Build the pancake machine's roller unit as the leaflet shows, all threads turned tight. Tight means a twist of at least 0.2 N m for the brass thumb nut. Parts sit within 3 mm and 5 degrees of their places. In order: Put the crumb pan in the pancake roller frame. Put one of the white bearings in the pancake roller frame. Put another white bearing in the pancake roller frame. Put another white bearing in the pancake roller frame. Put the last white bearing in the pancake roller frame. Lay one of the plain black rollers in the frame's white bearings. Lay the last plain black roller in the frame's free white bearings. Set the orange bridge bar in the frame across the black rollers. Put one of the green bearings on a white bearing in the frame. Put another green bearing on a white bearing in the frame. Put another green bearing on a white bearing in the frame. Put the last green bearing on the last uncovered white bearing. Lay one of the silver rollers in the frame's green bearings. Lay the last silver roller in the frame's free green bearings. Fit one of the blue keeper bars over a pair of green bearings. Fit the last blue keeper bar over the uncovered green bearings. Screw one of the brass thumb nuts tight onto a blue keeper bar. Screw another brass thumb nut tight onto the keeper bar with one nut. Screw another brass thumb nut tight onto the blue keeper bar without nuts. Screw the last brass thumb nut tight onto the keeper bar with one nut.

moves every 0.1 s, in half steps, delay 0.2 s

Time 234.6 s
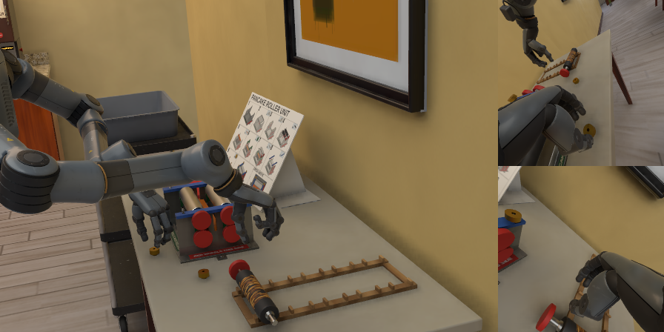C518 R493640564499600500594501534035t517521624i526572625m506572624r487540567e399580501 L427658607499600499422500562038t517480623i526426625m506426625r487460567e369594702

hold
hold
L500498500
hold
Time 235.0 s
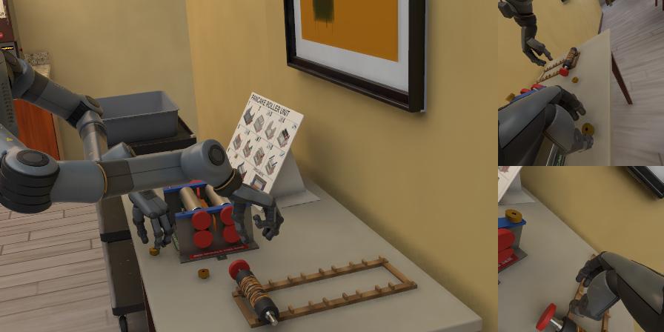C518 R493640564499600500594501534035t517521624i526572625m506572624r487540567e399580500 L427658607499600499422500562038t517480623i526426625m506426625r487460567e369594702

R500500502
L500502502
L500514502
L500526502
L502530500
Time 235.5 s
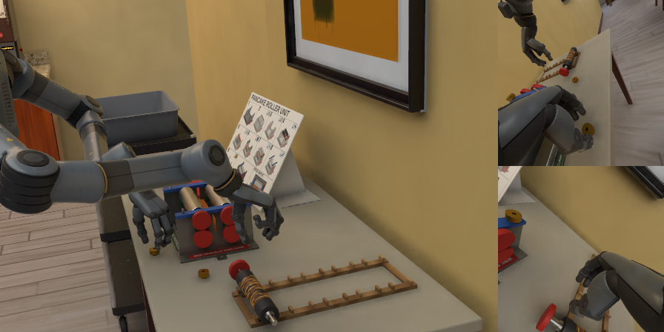C518 R493640564499600500594501534035t517521624i526572625m506572624r487540567e399580501 L427659607500600499422500562038t517480623i526426625m506426625r487460567e368594702

L500526500
L498516500
hold
hold
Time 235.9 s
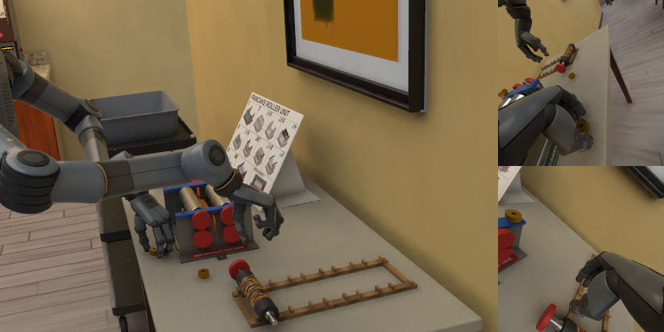C518 R493640564499600500594501534035t517521624i526572625m506572624r487540567e399580501 L428665607499600499422500562038t517481623i526426625m506426624r487460567e367597700

Lt500495500i499505500m500506500
Lt500489500i499511500m500511500
Lt500488500i499512500m500512500
Lt500489500m500505500
Lt500496500i499506500m500505500
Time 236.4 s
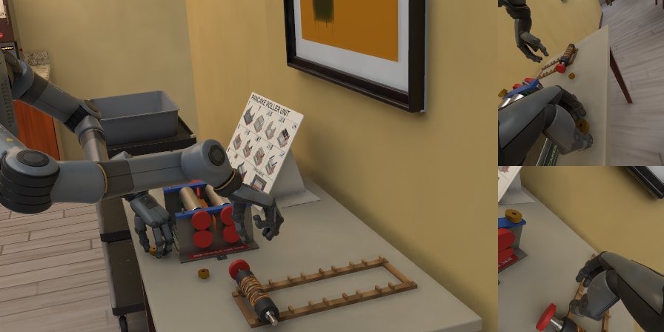C518 R493640564499600500594501534035t517521624i526572625m506572624r487540567e399580501 L427665607500600499422500562030t517477623i526431625m506431625r487460567e367597700

Lt501494498i500503499m500503498r500500499
Lt502487496i500506498m500507497r500500497
Lt502480494i499508497m500509496
L500496502t502481494m500508497r500500497
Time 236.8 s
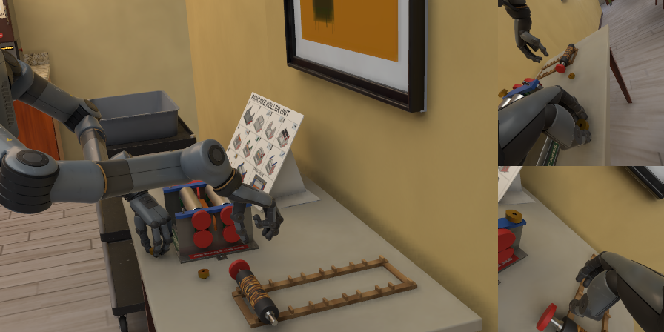C518 R493640564499600500594501534035t517521624i526572625m506572624r487540567e399580501 L427664607499600499422500562019t516473624i525438625m506437625r487460567e367597700

L500482502t502480494i499509497m500510496r500500497
L502452500t502484496i499508498m500509497r500500497
L502422500t501487497i499507498m500508497r500500497e518462519
L504396499r500500497e526448520
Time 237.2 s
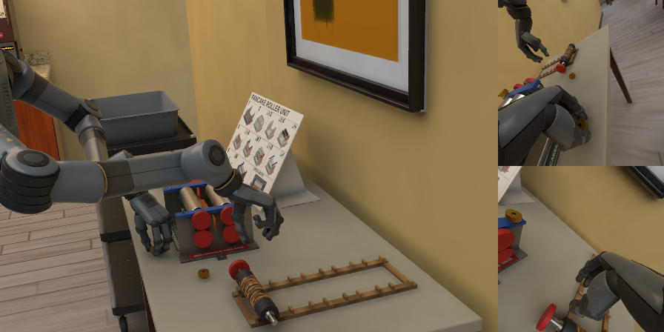C518 R493640564499600500594501534035t517521624i526572625m506572624r487540567e399580501 L427663607499600499422500562017t517471623i525439625m506437625r487460563e367596701

L509380496500502500500t502484496m500509497e530442519
L529380491500504500500t502482494i499508497m500510496r500499498e542438507
L560394485500508500500t502480494i499509497m500511496r500499498
L584424479500512500500
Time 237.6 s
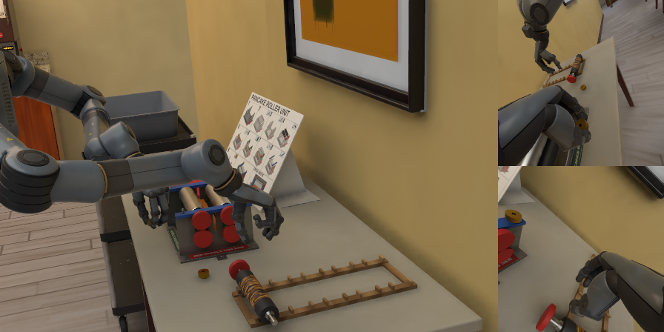C518 R493640564499600500594501534035t517521624i526572625m506572624r487540567e399580501 L429641607500600499422501563017t516472624i525439625m506438625r487460559e372586705

L589464476500512502500r500499499
L570496482500508500500t503481494m500511495
L535516490500504498500
L510522498
